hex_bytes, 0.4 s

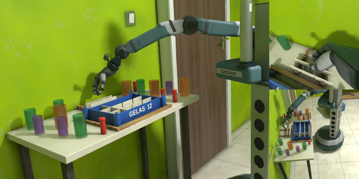R -211 322 1427, -22 84 -50, -72 21 67, 13, tips 15 33 125, 21 61 125, 4 61 125. Base. Camera 411, -2 22 98, 100 8 0

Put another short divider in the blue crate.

74184991F800800800DD4800800800800800800800800800800800800
